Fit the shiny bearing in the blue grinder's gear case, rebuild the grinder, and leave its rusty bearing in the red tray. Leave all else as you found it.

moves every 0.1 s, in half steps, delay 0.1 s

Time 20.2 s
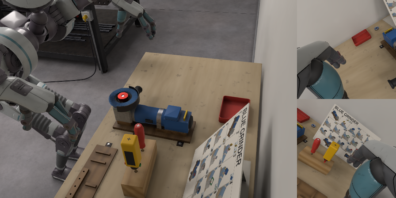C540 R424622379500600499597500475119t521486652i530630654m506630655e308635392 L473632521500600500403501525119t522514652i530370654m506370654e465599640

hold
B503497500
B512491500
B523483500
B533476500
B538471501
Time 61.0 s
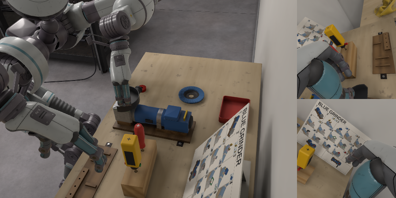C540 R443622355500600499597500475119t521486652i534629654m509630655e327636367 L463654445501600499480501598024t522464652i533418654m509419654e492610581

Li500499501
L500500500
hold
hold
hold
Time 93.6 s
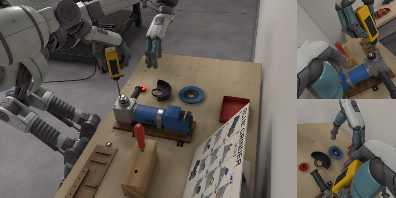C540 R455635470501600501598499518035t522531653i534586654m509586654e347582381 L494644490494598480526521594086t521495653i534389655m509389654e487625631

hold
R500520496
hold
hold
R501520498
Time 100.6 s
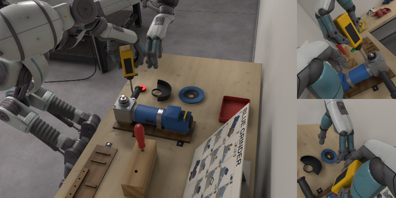C540 R469631465500600500598500518035t522530653i534586654m509586654e355578384 L494644490494598480526521594086t521495653i534389655m509389654e487625631

hold
hold
R498474496
R494454484
R485454453501506498500
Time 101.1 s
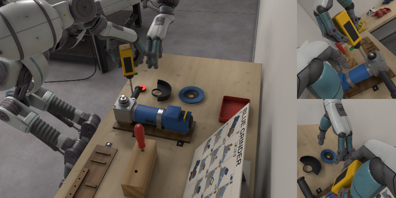C540 R469628464500600500598500518035t522530653i534586654m509586654e355578384 L495644490494598480526521594086t521495653i534389655m509389654e487625631

R478468419501514498500e455548471
R473482397500516500500e450566463
R475494391499516502500
R480500390499516502500
R486498391500516500500
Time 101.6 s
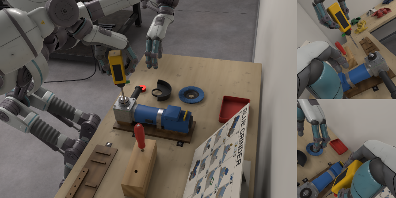C540 R463623440501600501600499506035t522530653i534586654m509586654e343591377 L494644489494598480526521594086t521495653i534389655m509389654e487625631

R496498391500516500500
R505500389499518502500
R515498391497518501500
R526498393497516501500
R535498394497516501500
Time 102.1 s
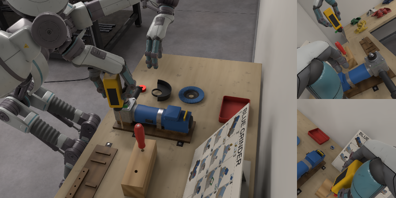C540 R464623410501600502599499490035t522530653i534586654m509586654e336605372 L494644490494598480526521594086t521495653i534389655m509389654e487625631

R538502396497516501500
R536512404498516499500
R531526418498514499500e513512494
R518544450
R506554483
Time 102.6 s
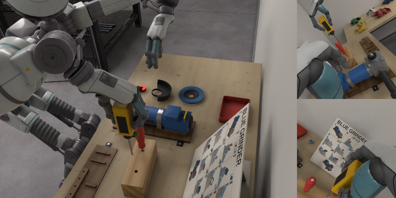C540 R473627386501600502597500477035t522531653i534586654m509586654e339606371 L495644490494598480526521594086t521495653i534389655m509389654e487625631

R502552501
R501540503
R499522502
R500508500
hold
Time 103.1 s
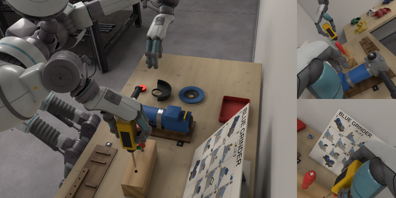C540 R473638385501600501597499477035t522530653i534586654m509586654e338613369 L495644490494598480526521594086t521495653i534389655m509389654e487625631

hold
hold
hold
R499508502
R499518502
R499522502502502501500
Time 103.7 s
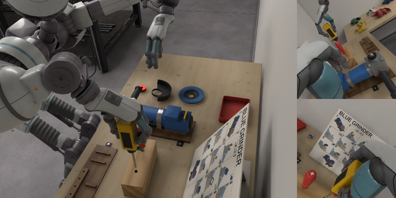C540 R473639385501600501597499477035t522530653i534586654m509586654e337613369 L495644490494598480526521594086t521495653i534389655m509389654e487625631

R500520500
R500518500
R499514502
R499508502
hold
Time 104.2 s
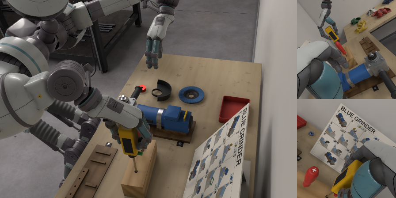C540 R473645385500600501597500476035t522530653i534586654m509586654e337616369 L495644490494598480526521594086t521495653i534389655m509389654e487625631

hold
hold
R500514500
R500530500
R500540500
R500542500
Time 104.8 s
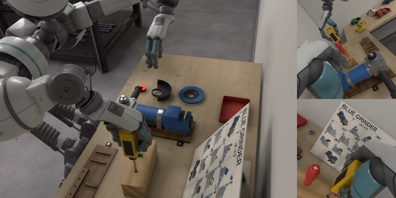C540 R473648385501600501597500476035t522530653i534586654m509586654e337618368 L495644490494598480526521594086t521495653i534389655m509389654e487625631

R499540502
R499534502
R500522500
R500514500
hold
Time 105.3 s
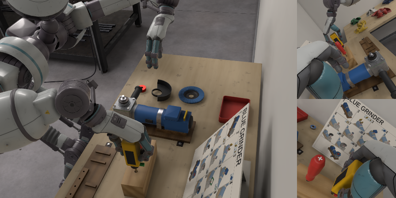C540 R473658385501600501597500476035t522530653i534586654m509586654e336622367 L495644490494598480526521594086t521495653i534389655m509389654e487625631

R499500502
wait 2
R500502500t503535488i498482495m499483494
Rt501512498i499494499m500494499
Rt500499500i500501500m500500501
Rm500501500
R500502500i500501500
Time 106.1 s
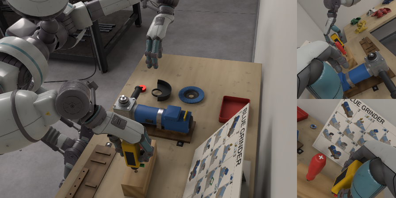C540 R473659385501600501597500476038t522529653i533586655m509586654e336623367 L494644490494598480526521594086t521495653i534389655m509389654e487625631

Rt500501500i500501500m500501500
Rt500498500i500503500m500503500
Rt500493500i500507500m500507500
Rt500489500i500510500m500512500
Rt500492500m500509500
Rt500496500i500504500m500504500
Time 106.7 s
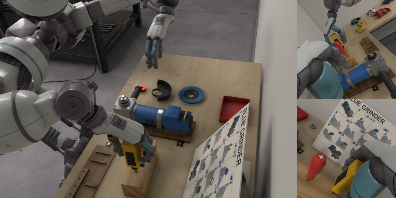C540 R473659385501600501597500476056t522520653i534596655m509597654e336623367 L494644490494598480526521594086t521495653i534389655m509389654e487625631

Ri501500500m500499500
R500496500i500499500
R500476500t500501500
R500456500
R500442500
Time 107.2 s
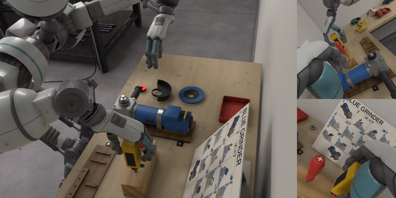C540 R473656385501600502597500476059t521518653i534597655m509598654e336622367 L495644490494598480526521594086t521495653i534389655m509389654e487625631

R500436500
R500436500
R500436500
R501436503
R497442512500496500500e510474506
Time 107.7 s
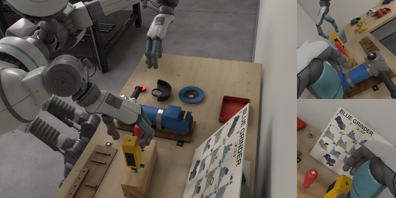C540 R473639385501600501597500476058t521519653i534597655m509598654e337613369 L494644490494598480526521594086t521495653i534389655m509389654e487625631

R492470542500476500500
R487502575498454499500t500498500i500502500m500502500
R484524595498444499500t500495500i500505500m500505500
R482534602500440500500t500491500i500509500m500508500
R482538605502440501500t500489500i500511500m500510500
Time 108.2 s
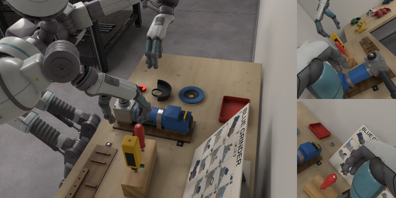C540 R470636402501600500600499510064t521516653i534600655m509601654e338612369 L494644490494598480526521594086t521495653i534389655m509389654e487625631

R481536607503440499500t500490500i500509500m500509500
R481536607503440499500
R482536605503440499500
R482538605503440499500
R482538605503440499500
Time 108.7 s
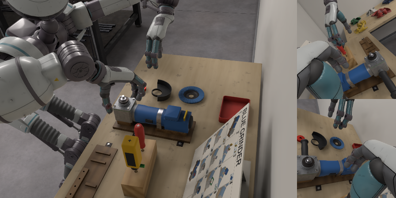C540 R465646431501600500579499561085t521505653i534611655m510611654e342611369 L494644490494598480526521594086t521495653i534389655m509389654e487625631

R481538607503440499500e553478506
R481536604503442499500e559476507
R485532590503448499500e561478508
R488524571503458499500
R491516540502476501500
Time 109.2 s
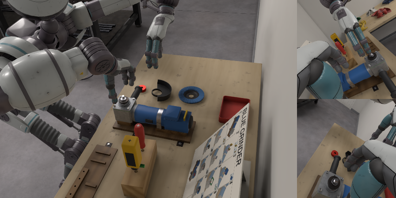C540 R460655457502600500538499592086t521505653i534611655m510611654e356603371 L495644490494598480526521594086t521495653i534389655m509389654e487625631

hold
R499502502
hold
R500504500
R500520500
